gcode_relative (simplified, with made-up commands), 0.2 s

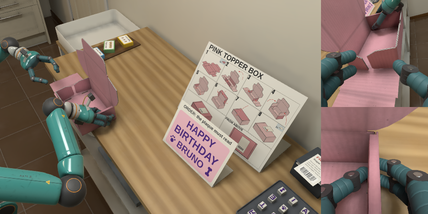R 595 -112 30, 79 -6 -61, 2 -99 13, 5, tips 0 -15 144, 12 7 148, -12 7 143. L 484 187 99, 37 -88 -29, -88 -24 -41, 50, tips 0 34 146, 12 -33 146, -12 -33 147. Base. Camera 282 -934 912, 41 60 -69, 83 -56 0

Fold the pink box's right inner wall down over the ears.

T1 G91 G1 X1.0 Y2.0 Z2.9 A-0.1 B1.5 C-0.4 S0.6
T1 M100 (thumb) 0.0 -7.7 3.8
T1 M100 (index) 0.0 10.2 4.7
T2 G91 G1 X-6.7 Y3.2 Z-2.9 A1.5 B-0.5 C1.5 S49.9
